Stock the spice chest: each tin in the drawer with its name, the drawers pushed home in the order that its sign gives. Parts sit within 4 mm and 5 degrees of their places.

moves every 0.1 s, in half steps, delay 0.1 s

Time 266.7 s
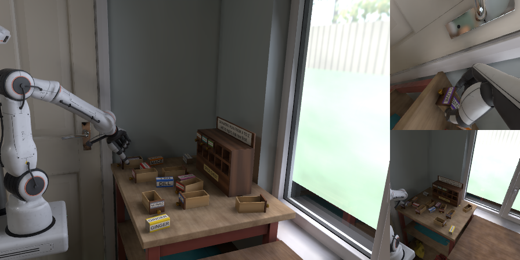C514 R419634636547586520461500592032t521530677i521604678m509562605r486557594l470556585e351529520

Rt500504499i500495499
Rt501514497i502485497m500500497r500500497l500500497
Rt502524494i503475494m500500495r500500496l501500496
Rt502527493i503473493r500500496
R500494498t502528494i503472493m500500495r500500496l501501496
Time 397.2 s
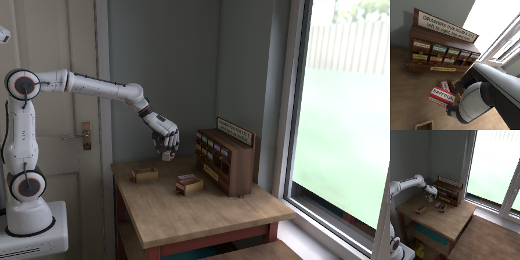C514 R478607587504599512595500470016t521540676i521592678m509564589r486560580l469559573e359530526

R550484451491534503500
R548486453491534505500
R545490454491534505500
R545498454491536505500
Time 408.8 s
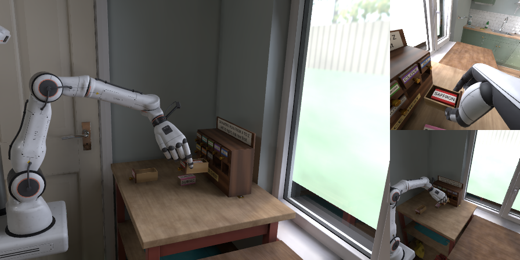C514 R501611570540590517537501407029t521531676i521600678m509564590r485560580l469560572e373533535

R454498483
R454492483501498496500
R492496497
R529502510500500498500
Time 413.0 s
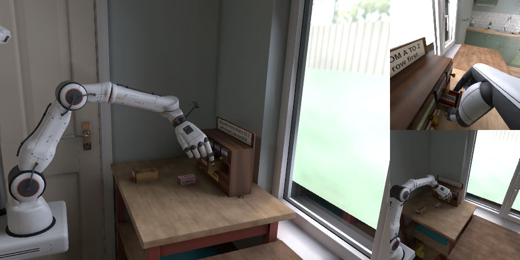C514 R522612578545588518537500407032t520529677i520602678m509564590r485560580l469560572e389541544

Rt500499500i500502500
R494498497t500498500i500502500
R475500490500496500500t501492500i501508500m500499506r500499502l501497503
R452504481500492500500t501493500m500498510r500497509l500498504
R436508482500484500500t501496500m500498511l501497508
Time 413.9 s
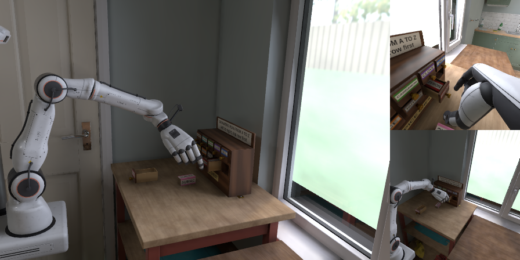C514 R506615576542587525551500414043t521522677i521611678m509562603r486557589l469556580e374533535

R485504522500484502500m500500501r500500503l501500502
R504500517r500500503l500500502
R517498511l500500502
R527498508
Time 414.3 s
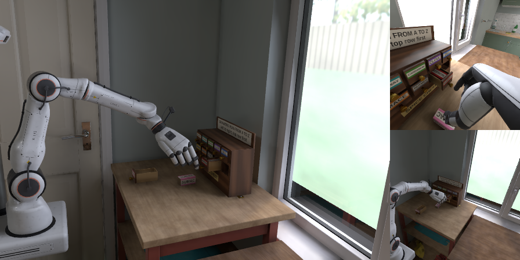C514 R502618581538588529561499421043t521522677i521611678m509562605r486557593l469556583e370532533

R533498509l501499501
R544496515
R550496518
R542496514i501501500
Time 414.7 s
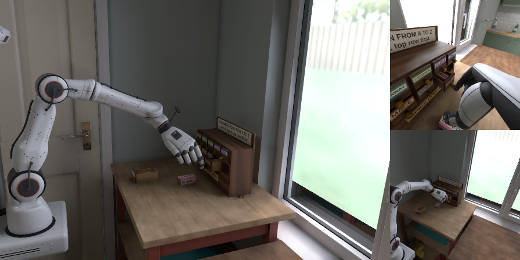C514 R509618584537588529561500421042t521522677i520610678m509562605r486557594l470555584e377534537

R529496510
R519496507
R517496507i501502500
Ri502502500
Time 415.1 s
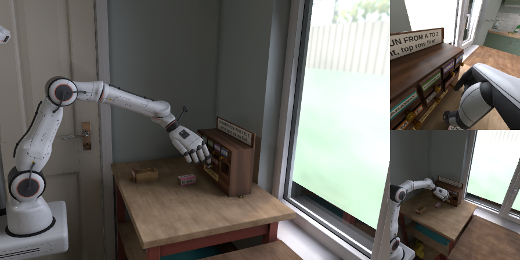C514 R516617587537588529561500421042t521522677i521610678m509562605r486557594l470555584e382537540

hold
R500498498
hold
Ri501502501
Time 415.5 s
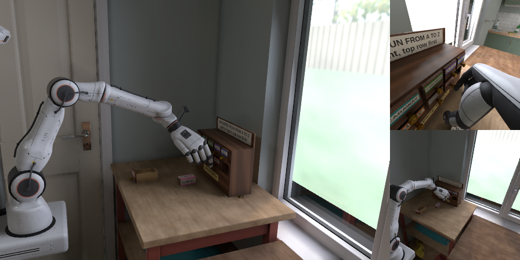C514 R517618587538588529561500421042t521522677i522609678m509562605r486557594l470555584e384537541

hold
R502498500i500503501
R504498501
R504498501
Ri501504500
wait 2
R479498495t500507500i501494500
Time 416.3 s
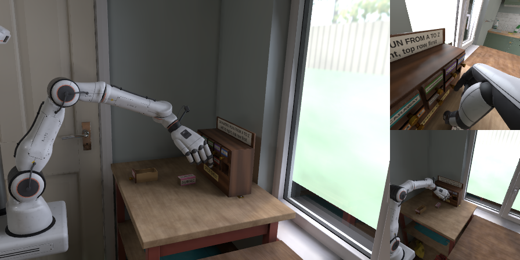C514 R518617587538588529561500420042t521522677i521609678m509562605r486557594l470555584e384537541

R451498491500502500500t500512500i501490500
R421500490502510500500t500506499i500493499m500500499r500500499
R406504496500516500500t501515497i501485497m500500496r500500496l501501497
R405514500500518500500t500502500i500497500m500500501r501500500l501500500
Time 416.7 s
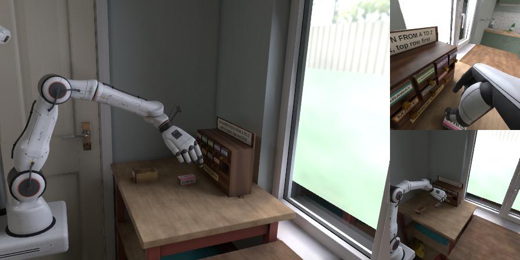C514 R503618586540588527555500417025t522533676i522599677m509562604r486557593l470555584e374533537

R419526500500516500500t500501501i499500501r500500501l500500501
R450536498500510502500t500502500i500498500m500500501r500500501l500500501
R478536499t501515497i502484497m500500496r500500496l500501497
R492524499t500499500i500501500m500501501r500500501l500500501
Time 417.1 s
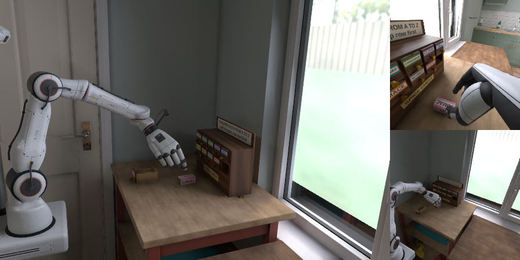C514 R492624586543587524549500413020t522537676i522595677m509561604r486557593l470556584e370532536

Rr500500502
R498498498i498510502l500500502
hold
R498502498
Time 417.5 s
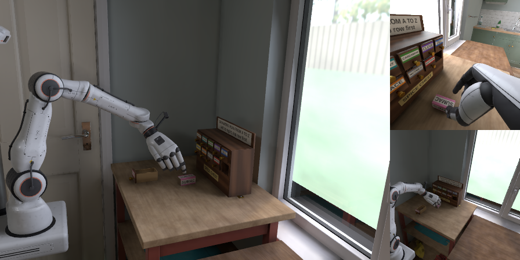C514 R491626586542588523549500413024t521535676i522598678m509562606r486557594l469556585e370533537

R498514498500502500500
R497528495500504500500
R496532497
R496528497
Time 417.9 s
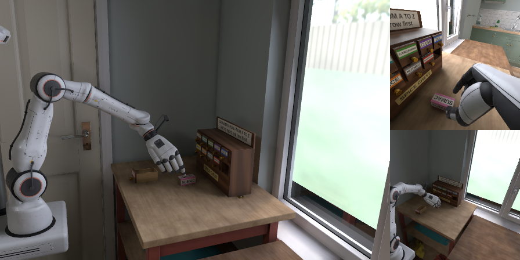C514 R491631586542588523547500412025t521535676i521599678m509562606r486557594l469556584e372533538

R498526498500500502500
R498522498
R498512498
hold
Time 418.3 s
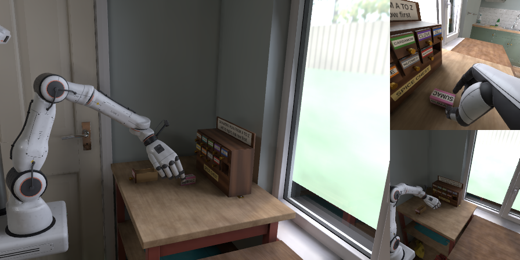C514 R490636586541588522547500412025t521535676i521599678m509562606r486557594l469556584e373534539

hold
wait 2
Rt500504501i500495500
hold
Rt500505500i500494500
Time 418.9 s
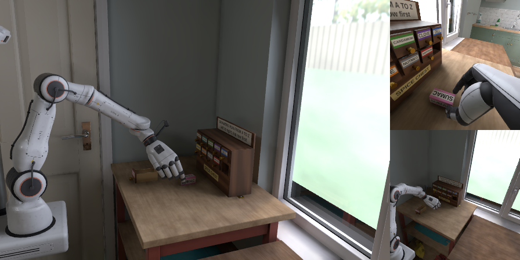C514 R490636586541588522547500412022t521536677i521596678m509562606r486557594l469556584e373534540

Rt500506500i500494500
Rt500502500i500498500
Rt500505498i500494498m500500499r500500499l501500499
Rt501511497i502489497m500499495r500500496l501500496
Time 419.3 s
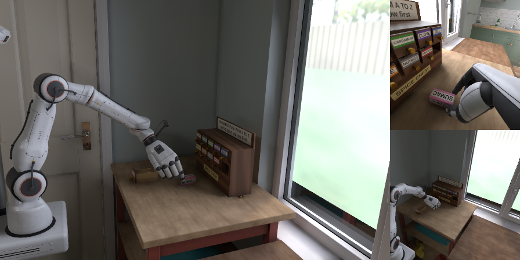C514 R490636586541588523547500412017t521539677i521593678m509562606r486557594l470556584e373534539

Rt501516496i502485496
R492486501500502500500m500500495r500500496l501501496
R479464503500502502500m500500495r500500496l501501496
R458446508497502506500r500500496
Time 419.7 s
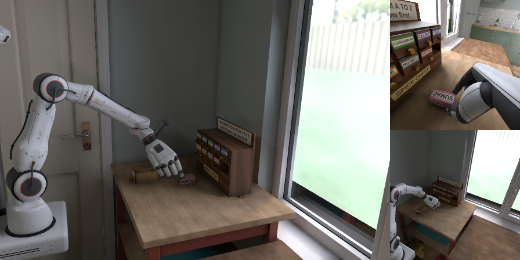C514 R488633586541589522546501411015t521540676i522592678m509562599r486557588l470557579e372533539

R433438514494504511500i502485496m500500496r500501496l500501497
R414440519492506515500m500500496r500501496l500501497
R408446522493506517500
R406450522493506517500m500500496r499501496l500501497
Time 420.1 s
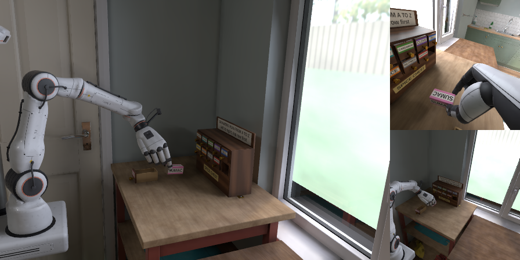C514 R474621589535592517543500410015t521540677i521592678m510562594r486558584l470558575e366532536

R406454520493506517500
R408460521493506517500m500501497r499501497l500501498
R412470521493506517500
R429490518494504515500m499502498r500502499
